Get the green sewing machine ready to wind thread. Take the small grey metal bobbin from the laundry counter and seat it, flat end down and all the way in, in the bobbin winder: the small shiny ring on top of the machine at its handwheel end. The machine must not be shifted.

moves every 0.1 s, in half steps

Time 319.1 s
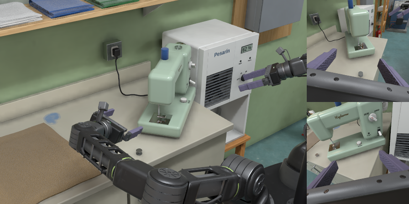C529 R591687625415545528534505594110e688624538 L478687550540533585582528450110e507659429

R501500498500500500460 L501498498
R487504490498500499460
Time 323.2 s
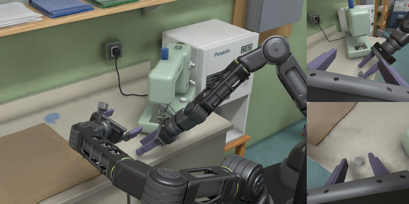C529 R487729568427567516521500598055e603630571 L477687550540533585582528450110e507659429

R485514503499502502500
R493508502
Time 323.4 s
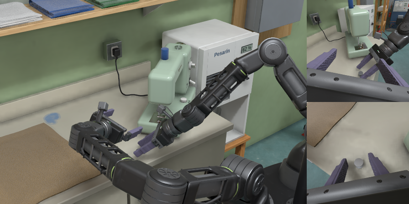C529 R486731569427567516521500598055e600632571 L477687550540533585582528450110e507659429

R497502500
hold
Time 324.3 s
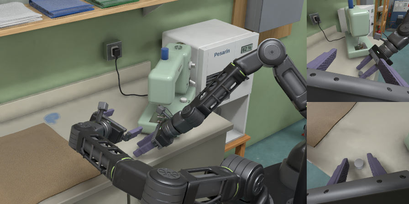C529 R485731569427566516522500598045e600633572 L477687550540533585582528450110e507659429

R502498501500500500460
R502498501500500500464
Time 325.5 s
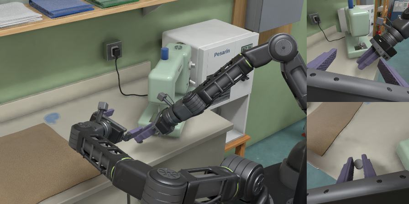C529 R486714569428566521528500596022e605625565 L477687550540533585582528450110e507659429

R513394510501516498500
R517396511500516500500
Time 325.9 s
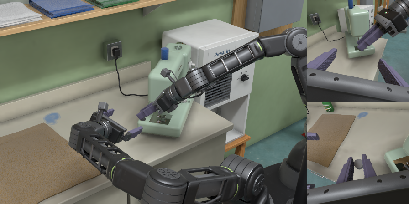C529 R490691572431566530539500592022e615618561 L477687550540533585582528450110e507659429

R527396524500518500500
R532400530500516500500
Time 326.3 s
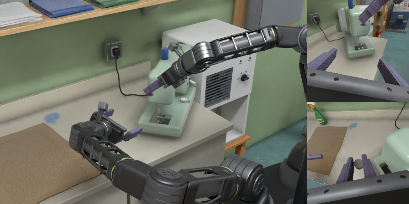C529 R497669580435566538551500586022e624615560 L477687550540533585582528450110e507659429

R547416554500518500500
R550426563500516500500
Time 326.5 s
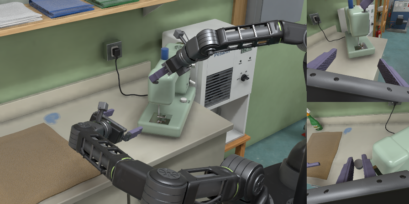C529 R502660586438566542556500583022e628614560 L477687550540533585582528450110e507659429

R551436572500516500500
R553448581500518500500
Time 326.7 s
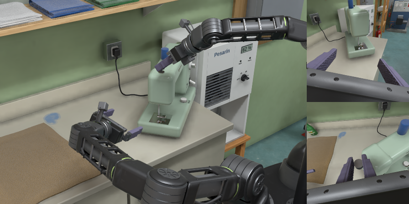C529 R507654595441566546561501579022e632614560 L477687550540533585582528450110e507659429

R554458587501518498500
R554472594501516498500
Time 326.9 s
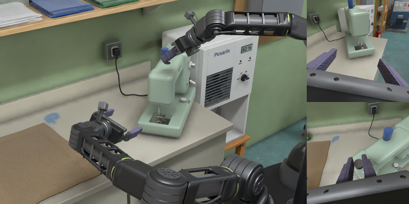C529 R513650604444567550566500575022e634614560 L477687550540533585582528450110e507659429

R553482599500518500500
R548492598502518501500
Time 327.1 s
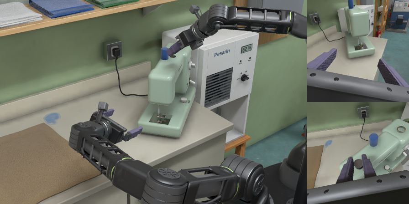C529 R519648616448567553571500570022e636614562 L477687550540533585582528450110e507659429

R546500598502516501500
R542506603500516500500
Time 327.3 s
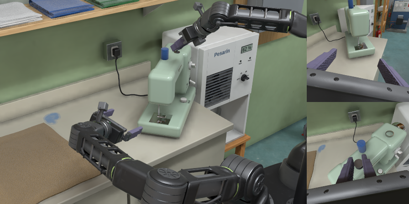C529 R523649627451567556575500566022e637614563 L477687550540533585582528450110e507659429

R539510603500518500500
R536514604502518501500
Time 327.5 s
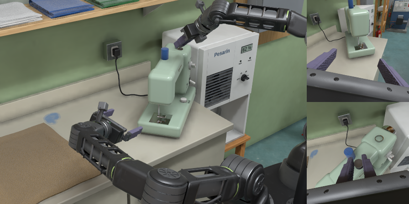C529 R527650639455567559580500560022e636616566 L477687550540533585582528450110e507659429

R534516600502516501500
R532518590502516501500
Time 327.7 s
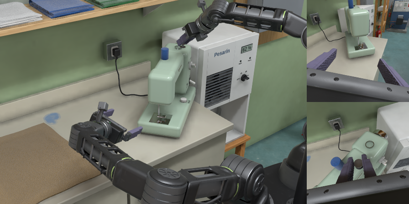C529 R530653650459567562583500555022e634617568 L477687550540533585582528451110e507659429

R524516577502516501500
R517512556500514500500
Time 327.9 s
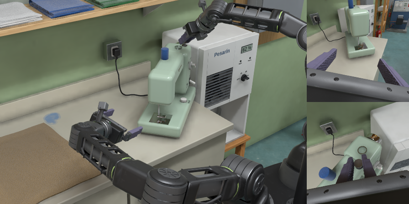C529 R533655658462567564586500550022e632619571 L477687550540533585582528451110e507659429

R513508535500512500500
R509504517
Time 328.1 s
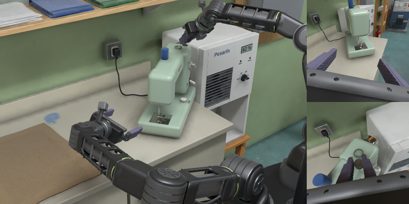C529 R534656661465567566588500547022e630620573 L477687550540533585582528450110e507659429

hold
hold
hold
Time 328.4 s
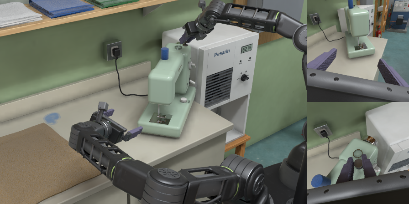C529 R534656661465566566588500547022e630620573 L477687550540533585582528450110e507659429

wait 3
R502498497
hold
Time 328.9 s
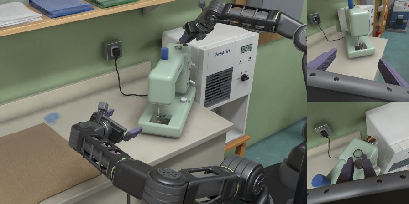C529 R533656661465566566588500547022e630620573 L477687550540533585582528450110e507659429

R503498500
hold
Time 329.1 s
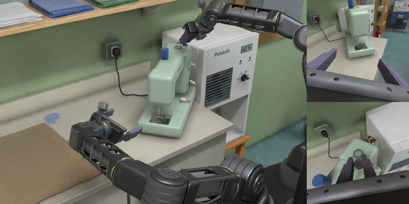C529 R533655661465566566588500547022e630620573 L477687550540533585582528450110e507659429

R503498502
R496500515
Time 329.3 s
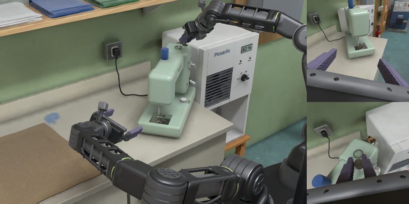C529 R533655661465566566588500547022e630620573 L477687550540533585582528450110e507659429

R488500529
R482504539
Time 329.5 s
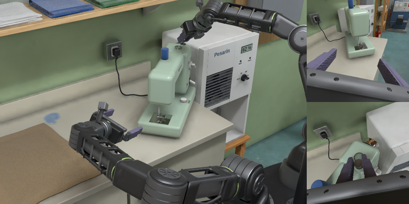C529 R531656665465567566588500547022e627622575 L477687550540533585582528451110e507659429

R481510544
R485514536
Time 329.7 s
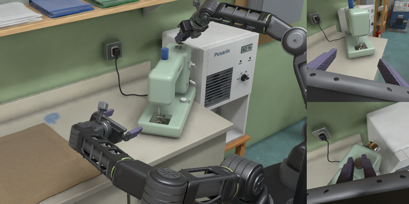C529 R529657670465567566588500547022e623625578 L477687550540533585582528451110e507659429

R490514523
R497512510502502501500
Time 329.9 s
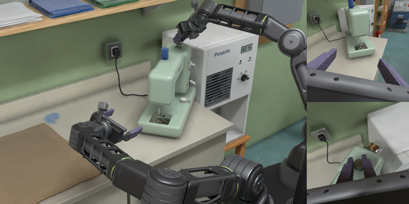C529 R528659672465567566589500547022e620626579 L477687550540533585582528450110e507659429

R502512504
R502510501
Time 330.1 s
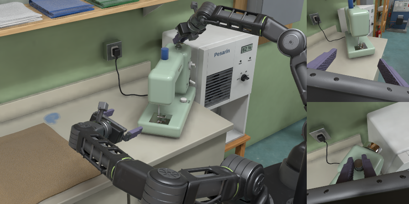C529 R527661672465566566589500546022e620627579 L477687550540533585582528450110e507659429

R504510501
R504510501
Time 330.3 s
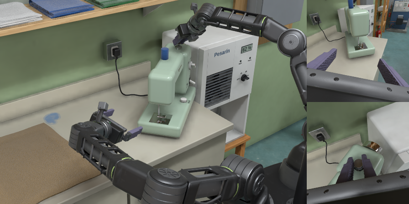C529 R527662673466566566589500546022e620627580 L477687550540533585582528450110e507659429

R503508500
R503508500
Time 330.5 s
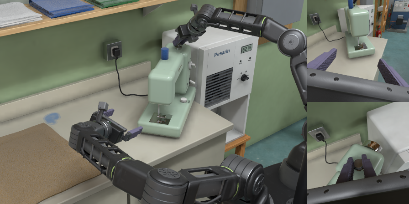C529 R527663673466566566589500546022e620627580 L477687550540533585582528450110e507659429

R503508500
hold
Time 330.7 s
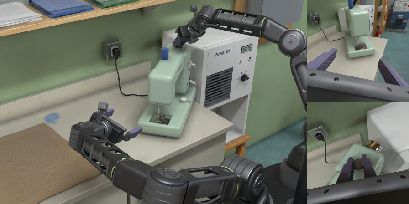C529 R527664673465566567589500546022e621627580 L477687550540533585582528450110e507659429

R504502498
hold
hold
R503498500500500500500
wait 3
R503498500500500500532
hold
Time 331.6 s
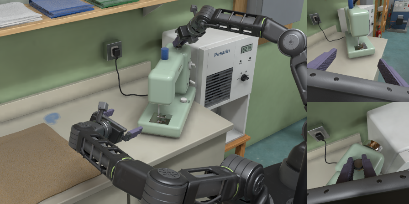C529 R527664673466566567589500546022e621627580 L477687550540533585582528450110e507659429

hold
hold
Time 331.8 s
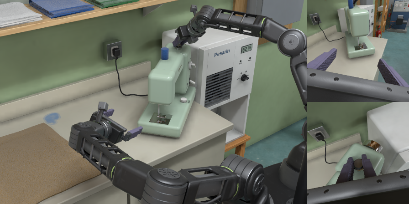C529 R527663673466566567589500546024e620627580 L477687550540533585582528450110e507659429

hold
hold
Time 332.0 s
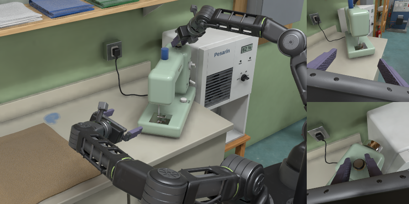C529 R527663673466566567589500546042e620627580 L477687550540533585582528450110e507659429

hold
hold
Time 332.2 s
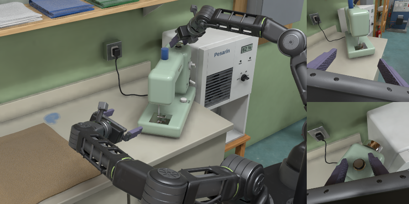C529 R527663673466566567589500546054e620627580 L477687550540533585582528450110e507659429

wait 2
R504496498
R505488496
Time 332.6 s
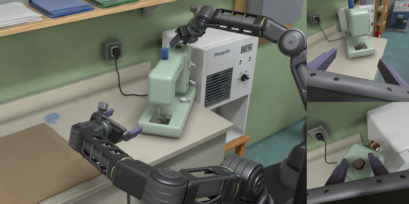C529 R527663673466566567589500546054e621627580 L477687550540533585582528450110e507659429

R507476490
R512460481
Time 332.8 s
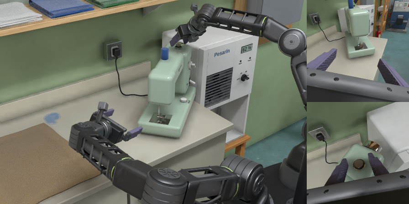C529 R528661672466566567589500546054e621626579 L477687550540533585582528450110e507659429

R519450472
R526446460
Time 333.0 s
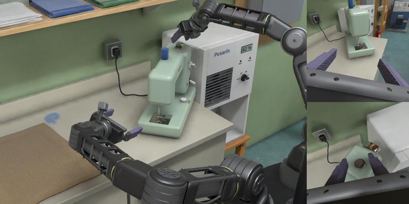C529 R529656669465566567589500546054e623624577 L477687550540533585582528450110e507659429

R530446448
R532450442
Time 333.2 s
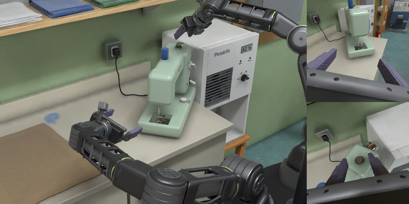C529 R532650663465566567589500546054e627621574 L477687550540533585582528450110e507659429

R531458446
R525470461
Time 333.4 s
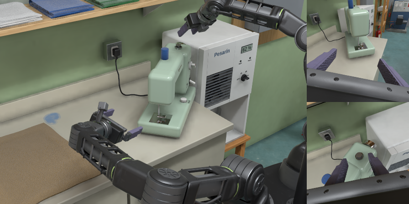C529 R536645657465566567589500546054e631618570 L477687550540533585582528450110e507659429

R515482477
R509492489
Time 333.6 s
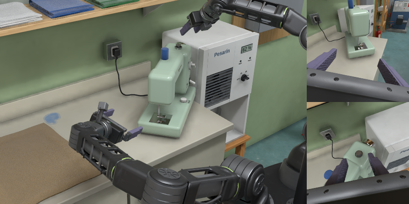C529 R537643654465566567589500546054e633617569 L477687550540533585582528450110e507659429

hold
hold
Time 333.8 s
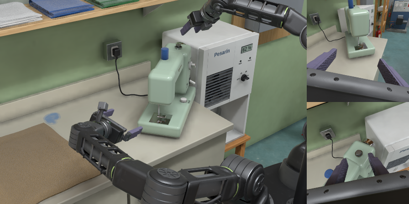C529 R537643654466566567589500546054e633617569 L477687550540533585582528450110e507659429

hold
hold
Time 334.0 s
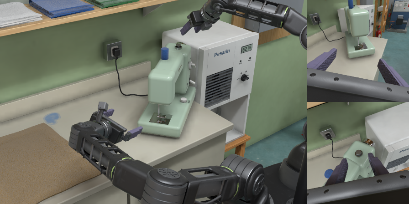C529 R537643654466566567589500546054e633617569 L477687550540533585582528450110e507659429

hold
hold
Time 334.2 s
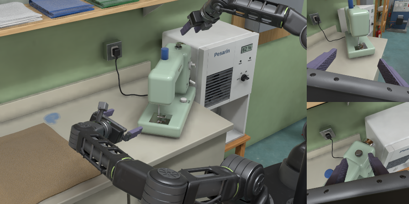C529 R537643654466566567589500546054e633617569 L477687550540533585582528450110e507659429

hold
hold
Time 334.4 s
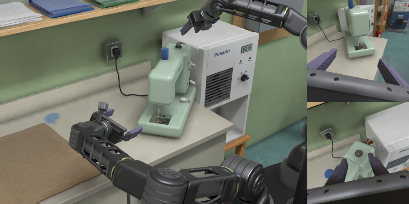C529 R537643654466566567589500546054e633617569 L477687550540533585582528450110e507659429

hold
hold
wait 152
done
